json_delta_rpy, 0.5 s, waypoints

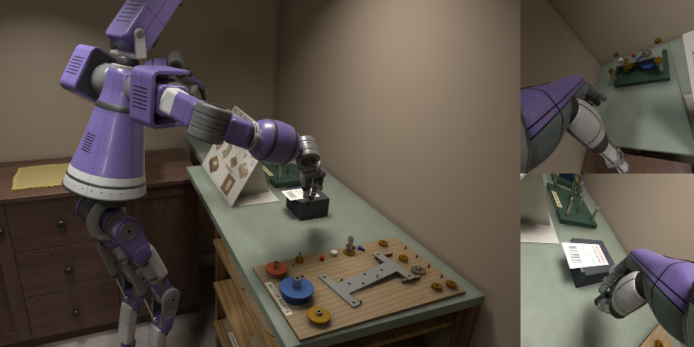R 261 -584 129, 3 1 -100, 97 23 3, 7, tips 15 36 124, 24 59 125, 6 57 125, -10 43 55. L 496 175 245, 0 0 -100, -100 0 0, 96, tips 15 12 123, 21 -106 124, 4 -106 125, -13 -107 122. Base. Camera -791 -1219 725, 72 57 -39, 63 -77 4

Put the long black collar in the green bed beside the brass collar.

{"right": {"position": {"x": 170.9, "y": 104.4, "z": 33.6}, "rotation": {"roll": -0.1, "pitch": -0.7, "yaw": 25.6}, "grip": 0.00, "thumb": {"thumb_x": -0.5, "thumb_y": 10.0, "thumb_z": -3.0}, "index": {"index_x": -1.0, "index_y": -5.1, "index_z": -1.6}, "middle": {"middle_x": 0.0, "middle_y": -4.3, "middle_z": -2.1}, "ring": {"ring_x": 0.0, "ring_y": 0.0, "ring_z": -0.1}}, "left": {"position": {"x": 0.1, "y": 0.0, "z": -0.2}}, "base": {"forward": 0.0, "left": -0.1, "turn_left": 0.0}}
